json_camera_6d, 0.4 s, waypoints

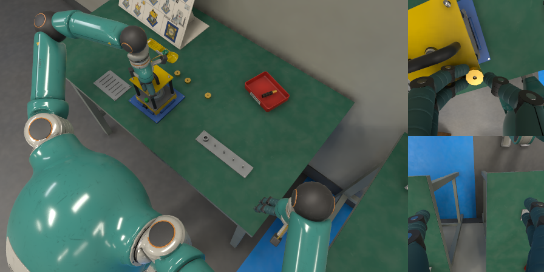R 202 223 740, 2 44 90, -76 -57 30, 126, tips 0 -75 146, 12 74 147, -12 74 147. L -186 -155 1001, 2 45 89, 44 80 -41, 19, tips 0 19 145, 12 -17 146, -12 -18 147. Base. Camera 968, -2 -46 -89
{"right": {"position": [0.202, 0.223, 0.740], "rotation": [-0.648, 0.688, -0.326, -0.761, -0.573, 0.303], "gripper": 0.126, "thumb": [0.000, -0.075, 0.146], "index": [0.012, 0.074, 0.147], "middle": [-0.012, 0.074, 0.147]}, "left": {"position": [-0.186, -0.155, 1.001], "rotation": [0.898, -0.399, 0.185, 0.440, 0.798, -0.412], "gripper": 0.019, "thumb": [0.000, 0.019, 0.145], "index": [0.012, -0.017, 0.146], "middle": [-0.012, -0.018, 0.147]}, "base": [0.000, 0.000, 0.000]}

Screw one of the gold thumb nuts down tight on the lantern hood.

{"right": {"position": [0.202, 0.223, 0.739], "rotation": [-0.648, 0.689, -0.326, -0.761, -0.573, 0.303], "gripper": 0.126, "thumb": [0.000, -0.075, 0.146], "index": [0.012, 0.074, 0.147], "middle": [-0.012, 0.074, 0.147]}, "left": {"position": [-0.185, -0.157, 1.001], "rotation": [0.256, -0.862, 0.438, 0.966, 0.221, -0.131], "gripper": 0.023, "thumb": [0.000, 0.020, 0.145], "index": [0.012, -0.020, 0.146], "middle": [-0.012, -0.020, 0.147]}, "base": [0.000, 0.000, 0.000]}
